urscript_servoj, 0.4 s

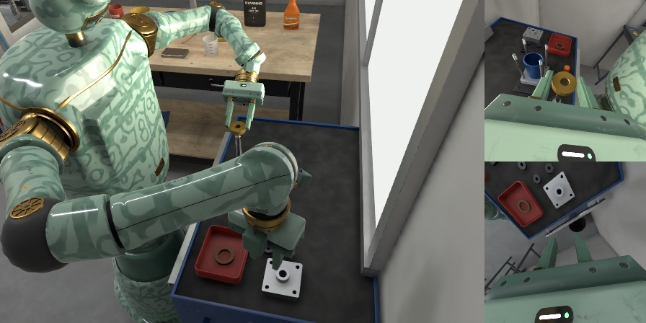R joints 118 47 -107 81 -112 114 103, 518 -324 242, 0 0 -100, 95 -32 0, 32. L joints 71 66 -78 125 135 -47 138, 363 100 173, 0 -88 -47, -100 0 1, 46. Torso joints 420. Base. Camera 575 -636 795, -19 68 -71, 97 22 -5
servoj([2.0510, 0.8248, -1.8701, 1.4163, -1.9577, 1.9925, 1.7910]) # right
rq_move(180) # right
servoj([1.2366, 1.1434, -1.3549, 2.1808, 2.3617, -0.8145, 2.4144]) # left
rq_move(148) # left
set_torso([0.420])
set_base([0.000, 0.000, 0.0000])

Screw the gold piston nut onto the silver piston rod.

servoj([1.2131, 1.1384, -1.3606, 2.1742, 2.3496, -0.8004, 2.3911]) # left
rq_move(171) # left
set_base([0.000, 0.000, 0.0002])
